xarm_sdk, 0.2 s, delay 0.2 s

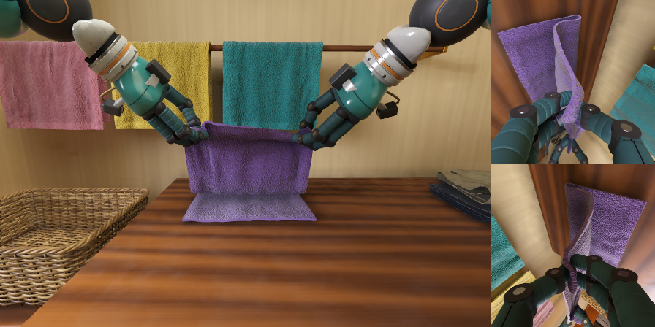R 605 -105 937, 54 53 -65, -76 -1 -65, 0, tips 0 -6 146, 12 5 147, -12 4 147. L 600 88 943, 55 -53 -65, 77 1 64, 0, tips 0 6 146, 12 -5 147, -12 -5 148. Base. Head 0 12. Camera 190 0 975, 98 0 -21, 0 -100 0
right.set_servo_cartesian([605.2, -104.8, 936.7, -135.2, 23.3, -67.5])
right.set_gripper_position(0)
right.move_thumb(0.0, -6.5, 145.7)
right.move_index(11.5, 4.9, 146.8)
right.move_middle(-11.5, 4.2, 146.9)
left.set_servo_cartesian([600.5, 88.2, 943.1, 135.2, 24.4, 68.2])
left.set_gripper_position(0)
left.move_thumb(0.0, 6.2, 146.0)
left.move_index(11.5, -4.5, 147.2)
left.move_middle(-11.5, -5.3, 147.9)
base.move(0.0, 0.0, 0.0)
head.move(0.1, 12.0)

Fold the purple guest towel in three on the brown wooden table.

right.set_servo_cartesian([570.0, -104.8, 905.2, -138.6, 23.6, -69.4])
right.set_gripper_position(1)
right.move_thumb(0.0, 19.1, 130.3)
right.move_index(11.5, -15.1, 135.9)
right.move_middle(-11.5, -15.7, 135.5)
left.set_servo_cartesian([564.9, 87.3, 911.2, 138.1, 25.0, 70.0])
left.move_thumb(0.0, -21.1, 129.0)
left.move_index(11.5, 17.3, 134.8)
left.move_middle(-11.5, 18.7, 134.6)
